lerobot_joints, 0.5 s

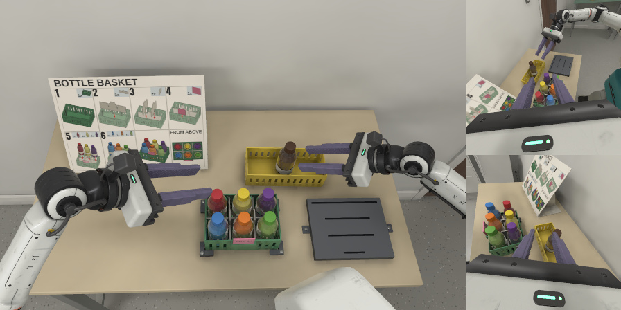R joints 88 63 -77 105 -72 48 -19, 556 -145 1007, 45 69 -57, 84 -55 0, 46. L joints 100 63 -61 104 -53 73 -20, 445 141 1167, 26 -78 -57, -95 -31 0, 46. Torso joints 273. Base. Camera 112 141 1812, 51 -10 -85, -15 -99 3
{"right_j1.pos": 88.4, "right_j2.pos": 62.5, "right_j3.pos": -77.3, "right_j4.pos": 105.2, "right_j5.pos": -72.2, "right_j6.pos": 48.0, "right_j7.pos": -18.5, "right_grip.pos": 36, "left_j1.pos": 100.3, "left_j2.pos": 62.8, "left_j3.pos": -60.6, "left_j4.pos": 104.2, "left_j5.pos": -53.3, "left_j6.pos": 73.4, "left_j7.pos": -20.1, "left_grip.pos": 36, "t1.pos": 272.7, "forward.pos": 0.0, "left.pos": 0.0, "turn_left.pos": 0.0}

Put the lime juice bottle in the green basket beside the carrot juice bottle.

{"done": true}
